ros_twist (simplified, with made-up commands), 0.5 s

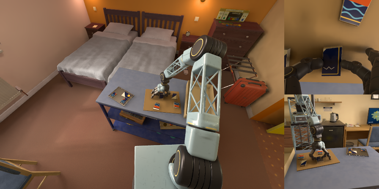R 749 -26 865, 0 2 -100, 12 99 2, 41, tips 0 -33 159, 30 96 175, 0 32 161, -30 97 175. Base. Camera 17 201 1800, 63 -2 -78, -3 -100 0

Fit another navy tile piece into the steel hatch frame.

twist: {linear: {x: 0.008, y: 0.042, z: 0.036}, angular: {x: 0.00, y: 0.00, z: -0.05}}
gripper: {position: 0.026}
thumb: {thumb_x: 0.000, thumb_y: 0.000, thumb_z: 0.000}
index: {index_x: 0.000, index_y: -0.001, index_z: 0.002}
middle: {middle_x: 0.000, middle_y: 0.000, middle_z: 0.000}
ring: {ring_x: 0.000, ring_y: -0.003, ring_z: 0.002}
cmd_vel: {linear: {x: 0.000, y: 0.000}, angular: {z: 0.000}}
